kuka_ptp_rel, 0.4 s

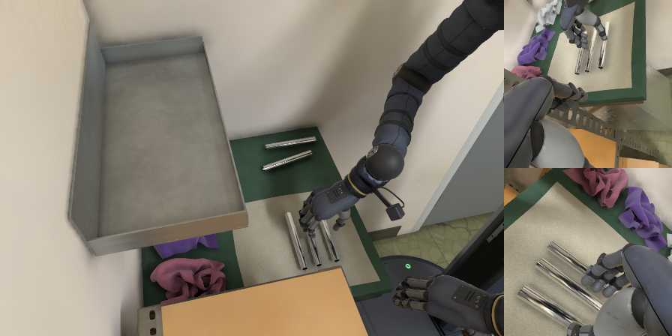R joints 5 24 -46 110 -10 -73 56, 423 -111 45, 0 0 -100, 100 -6 0, 45, tips 15 17 125, 21 77 126, 4 77 126, -12 78 122, -28 79 110. L joints 49 66 -89 130 47 -37 9, 340 152 143, 0 0 -100, -45 89 0, 96, tips 15 12 123, 21 -106 124, 4 -106 125, -13 -107 122, -28 -104 102. Torso joints 915. Camera 713 286 818, -18 -62 -76, -96 28 -1

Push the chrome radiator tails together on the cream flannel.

R: PTP_REL {A1 1.46, A2 -0.56, A3 0.47, A4 -1.52, A5 1.12, A6 0.31, A7 -0.82}
R: GRIP(64.5)
R: SET_thumb({thumb_x 0.4, thumb_y -7.7, thumb_z 0.1})
R: SET_index({index_x 0.1, index_y 7.0, index_z 0.2})
R: SET_middle({middle_x 0.0, middle_y 7.0, middle_z 0.1})
R: SET_ring({ring_x 0.0, ring_y 7.1, ring_z 0.1})
R: SET_little({little_x 0.4, little_y 8.1, little_z -0.7})
